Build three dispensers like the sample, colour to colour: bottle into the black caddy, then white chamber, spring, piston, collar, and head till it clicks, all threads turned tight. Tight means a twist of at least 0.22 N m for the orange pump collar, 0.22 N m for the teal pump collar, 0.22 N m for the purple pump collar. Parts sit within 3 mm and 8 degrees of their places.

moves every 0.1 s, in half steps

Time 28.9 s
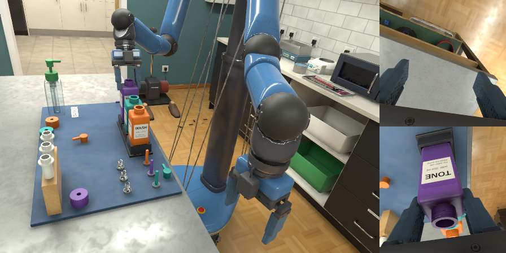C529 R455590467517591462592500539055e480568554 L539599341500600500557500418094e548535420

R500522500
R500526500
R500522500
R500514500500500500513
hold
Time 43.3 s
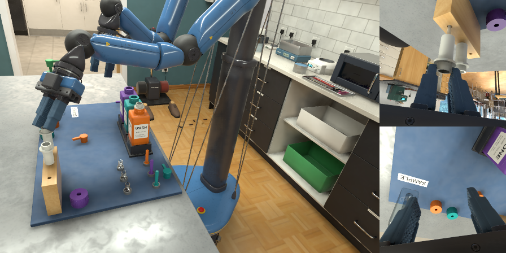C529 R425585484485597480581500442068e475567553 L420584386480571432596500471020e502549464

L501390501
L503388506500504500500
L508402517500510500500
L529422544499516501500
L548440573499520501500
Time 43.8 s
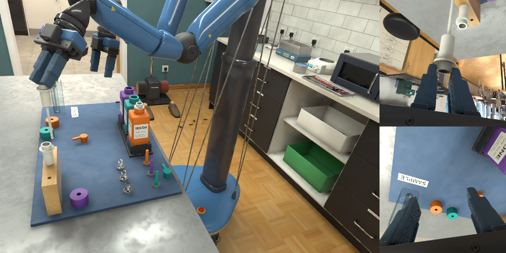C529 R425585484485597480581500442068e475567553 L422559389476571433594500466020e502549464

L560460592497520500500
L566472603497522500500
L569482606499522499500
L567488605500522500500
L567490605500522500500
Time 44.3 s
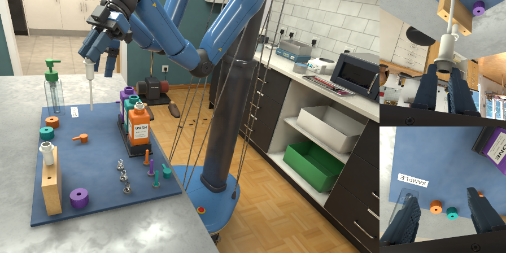C529 R426585484485597479581500442068e475567553 L440549418461569439584500446020e517563477

L567492605501524499500
L567494605503524497500
L567496602503522497500
L553500585501518499500
L537504559501512499500
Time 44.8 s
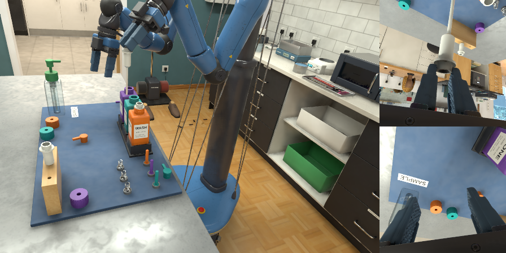C529 R426585484485597480581500442068e475567553 L457547443450570448572500430020e532571487

L518504530501506499500
L504502510501502499500
hold
hold
L500500500
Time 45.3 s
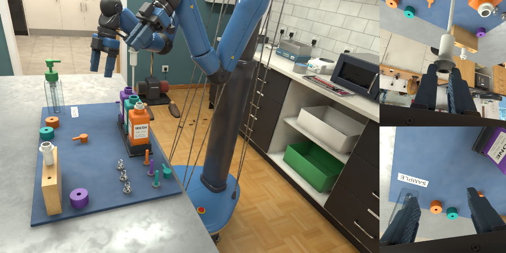C529 R425585484485597480581500442068e475567553 L460548448449571451569500428020e534572489

hold
hold
L501522499
L501548499
L503574500
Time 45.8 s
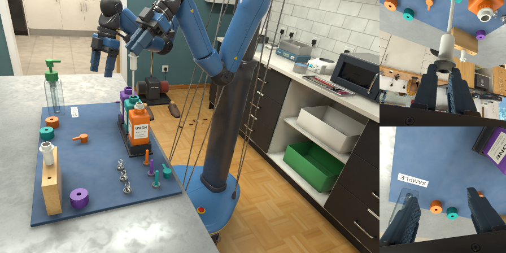C529 R425585484485597479581500442068e475567553 L460553448449571451569500428020e539573490

L503588500500502500500
L503584500
L503568500
L503548500
L500530500
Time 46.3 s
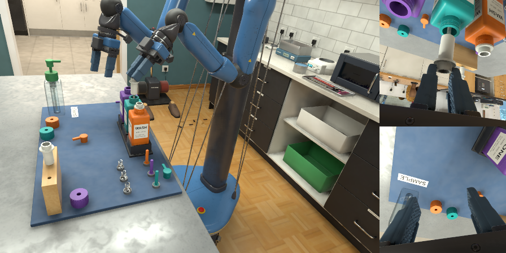C529 R426585484485597479581500442068e475567553 L461572448449571451568500427020e555575494

L500514500
hold
hold
hold
L500510500
L500522500
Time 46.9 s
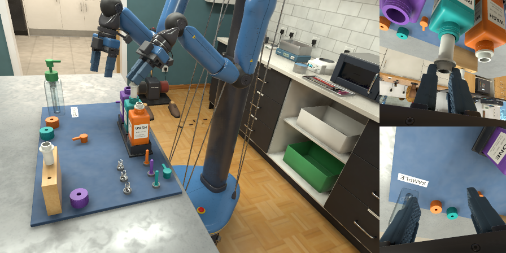C529 R426585484485597479581500442068e475567553 L461574448448571452568500427020e557575495

L500534500
L501540501
L501534501
L501524501500500500516
L500510500
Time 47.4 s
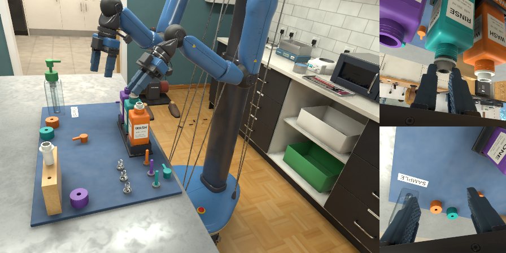C529 R426585484485597479581500442068e475567553 L461584448449571451569500427020e562575496

hold
hold
hold
hold
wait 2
L499480499501500499500
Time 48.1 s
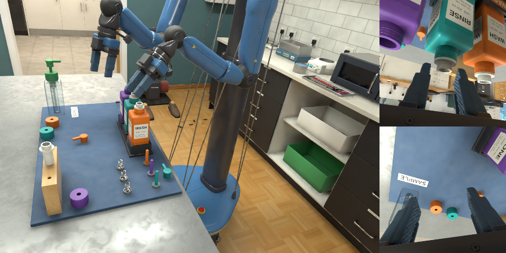C529 R426585484485597479581500442068e475567553 L461584448449571451568500427036e562575496

L495460491503498497509
L482452464504494496500
L469456436506492494500
L457474411507492493500
L450492399507494493500
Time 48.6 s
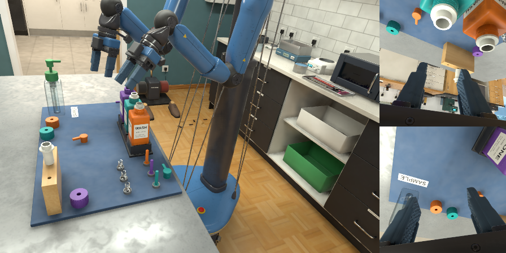C529 R426585484485597479581500442068e475567553 L455574435454575453572500431045e543574489

L448506394509494492500
L450516396509492492500
L450520396509492492500
L448520397509494492500
L448518397507494493500
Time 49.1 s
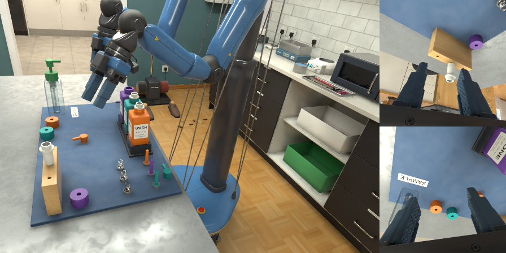C529 R426585484485597479581500442068e475567553 L442578409462582456576500435045e522564471

L450520396507494493500
L451520397510494493500
L454518403509494495500
L462514426506496494500
L473512449504496496500
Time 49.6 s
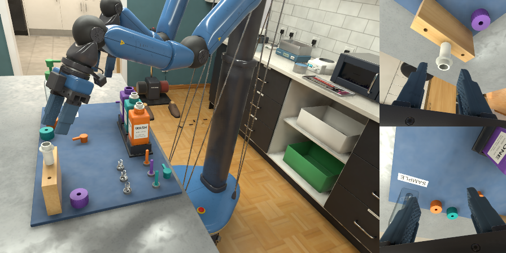C529 R425585484485597480581500442068e475567553 L429583381470587461579500439045e506546452

L485506473
hold
hold
hold
hold
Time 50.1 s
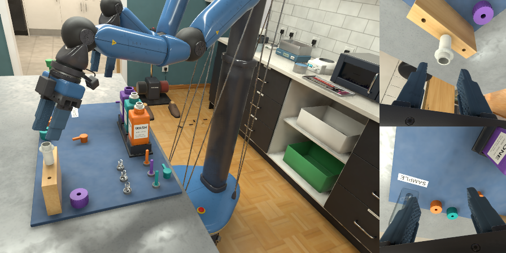C529 R426585484485597479581500442068e475567553 L426584376472588462580500440045e503541449

hold
hold
L499500499490500507500
L499502499478500515500
L497508497471500522500
